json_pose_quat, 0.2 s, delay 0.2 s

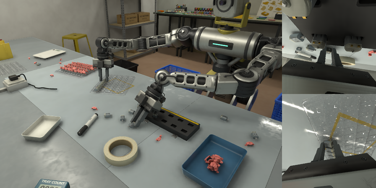R 443 -517 23, 15 8 -99, -51 86 0, 28. L 610 -94 16, 62 -17 -76, 26 97 0, 18. Base. Camera 1046 352 486, -64 -60 -48, -68 73 -2
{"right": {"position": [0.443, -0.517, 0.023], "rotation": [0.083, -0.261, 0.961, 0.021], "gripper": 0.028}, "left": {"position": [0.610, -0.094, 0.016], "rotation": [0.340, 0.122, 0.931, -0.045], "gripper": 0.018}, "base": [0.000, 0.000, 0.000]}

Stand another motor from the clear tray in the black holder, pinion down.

{"right": {"position": [0.443, -0.516, 0.039], "rotation": [0.081, -0.261, 0.962, 0.023], "gripper": 0.000}, "left": {"position": [0.610, -0.095, 0.032], "gripper": 0.000}}
